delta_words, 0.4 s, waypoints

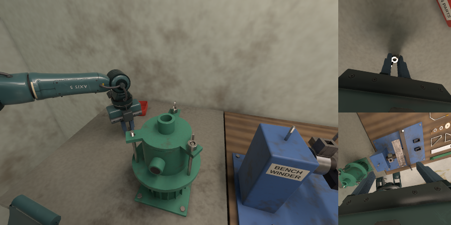R 330 37 206, 0 100 0, 93 0 -36, 110. L -158 388 438, 1 100 1, 86 -1 52, 16. Base. Head 21 34. Camera 418, 0 57 82, 100 0 0

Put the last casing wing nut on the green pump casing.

R right 0 L right 33 up 132 near 83 cw 1 close 15 B500500500
